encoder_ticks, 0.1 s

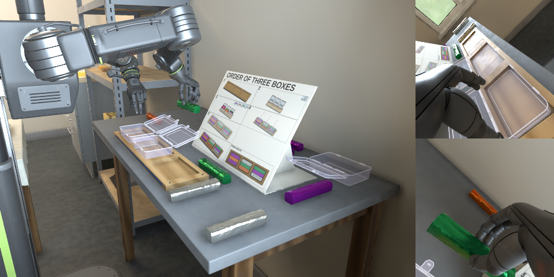R joints 103 8 -109 94 63 -68 94, 539 68 145, -1 3 -100, 100 3 -1, 22, tips 13 20 105, 20 55 105, 5 55 105, -9 36 47, -18 35 43. L joints 102 74 -116 126 114 -50 -53, 365 194 114, 1 -1 -100, 4 100 -1, 81, tips 12 10 103, 20 -89 104, 6 -89 105, -9 -33 56, -18 -33 50. Torso joints 689. Base. Camera 15 -992 391, 47 82 -32, 87 -50 -1
3215,2142,805,3114,2768,1273,3117,22,13,20,105,20,55,105,5,55,105,-9,36,47,-18,35,43,3211,2886,734,3487,3345,1478,1441,81,12,10,103,20,-89,104,6,-89,105,-9,-33,56,-18,-33,50,689,0,0,2048

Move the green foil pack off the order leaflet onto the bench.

3120,2067,777,2973,2701,1316,3129,7,14,35,100,19,47,103,5,49,102,-9,35,47,-18,35,43,3211,2898,733,3477,3353,1461,1421,81,12,11,104,20,-89,105,6,-89,106,-9,-33,56,-18,-33,50,689,0,0,2048
